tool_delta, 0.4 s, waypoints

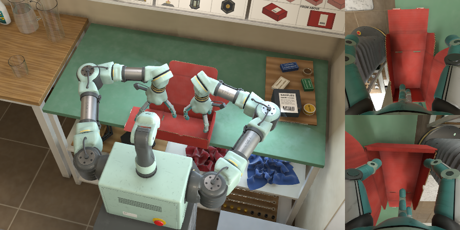R 102 1446 1105, 1 100 0, -68 0 -74, 100, tips 0 -58 147, 50 30 147, -50 29 147. L -105 1412 1139, -18 98 6, -23 -10 97, 142, tips 0 96 138, 84 -49 138, -83 -48 138. Base. Camera 1553, -1 79 62, 100 1 0

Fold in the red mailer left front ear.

R484508562500501500501t500500500i500500500m500500500 L548491488505474505500t500483508i484510509m516509508
